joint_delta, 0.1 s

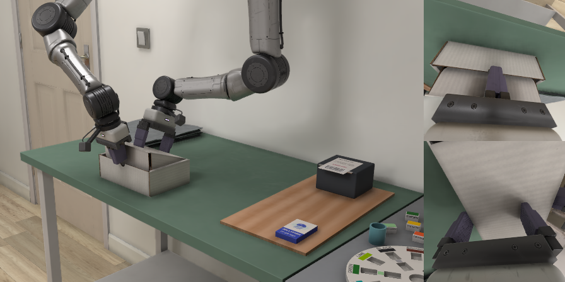R joints 4 10 -102 91 26 -77 6, -72 42 897, -41 -1 -91, -91 -2 41, 94. L joints -44 15 -71 82 -63 -62 103, -193 39 891, 30 1 -96, -2 100 0, 0. Torso joints 653. Base. Camera -997 -1097 1339, 69 67 -28, 70 -72 1

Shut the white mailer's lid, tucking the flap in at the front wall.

R495495468500420498548501 L482509499526517495481500 B500500500
